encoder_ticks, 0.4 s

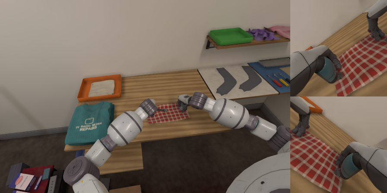R joints 93 39 -63 101 36 -74 51, 848 -122 809, 8 -1 -100, 99 8 8, 14, tips 22 41 154, 30 75 155, 6 75 154. L joints 97 38 -67 99 39 -71 52, 852 100 808, 6 -1 -100, -99 11 -6, 14, tips 22 -41 153, 30 -75 154, 6 -75 154. Torso joints 334. Base. Camera 180 196 1660, 71 -6 -71, -15 -99 -6
3112,2490,1328,3195,2459,1205,2633,14,22,41,154,30,75,155,6,75,154,3148,2481,1281,3178,2490,1235,2641,14,22,-41,153,30,-75,154,6,-75,154,334,0,0,2048

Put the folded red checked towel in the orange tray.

3108,2490,1328,3193,2456,1208,2633,14,22,40,154,30,75,155,6,76,155,3145,2481,1281,3177,2487,1238,2642,14,22,-41,153,30,-75,155,6,-75,155,334,0,0,2048
